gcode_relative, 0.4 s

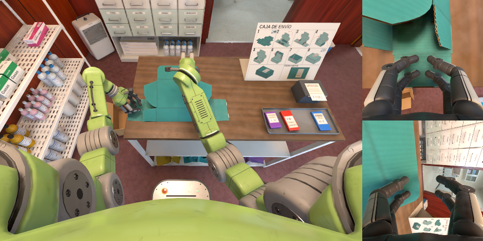R 669 -30 197, 85 -4 -53, 53 -3 85, 56, tips 18 -36 146, 18 36 146, -18 35 147, -18 -36 147. L 532 241 26, -1 -46 -89, -100 5 -2, 16, tips 18 16 146, 18 -16 147, -18 -13 146, -18 14 145. Base. Head 0 63. Camera 92 -2 728, 46 0 -89, 0 -100 0

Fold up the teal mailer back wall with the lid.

T1 G91 G1 X1.8 Y2.6 Z-2.1 A0.0 B0.0 C0.0 S57.1
T2 G91 G1 X0.0 Y0.0 Z0.0 A0.0 B0.0 C0.0 S16.1
T2 M100 (middle) 0.0 -2.3 0.7
T2 M100 (ring) 0.0 2.1 0.3
